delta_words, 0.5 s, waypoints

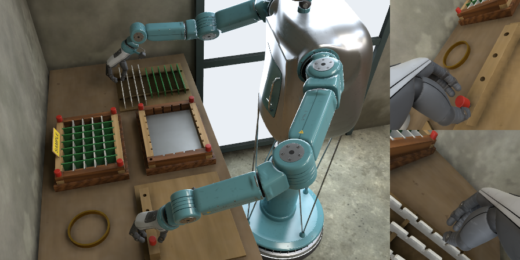R -327 994 1368, 0 100 0, -97 0 -23, 12, tips 15 33 124, 21 60 125, 4 60 125. L -125 985 601, 0 100 0, 98 0 -21, 34, tips 15 -22 124, 22 -71 126, 4 -71 125. Base. Camera 1065, 0 69 73, 100 0 0

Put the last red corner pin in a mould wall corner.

R right 0 close 1t500499500i500500500m500500500 L right 1 down 9 tipaway 0 close 8t500495500i499506499m500504500 B500500500
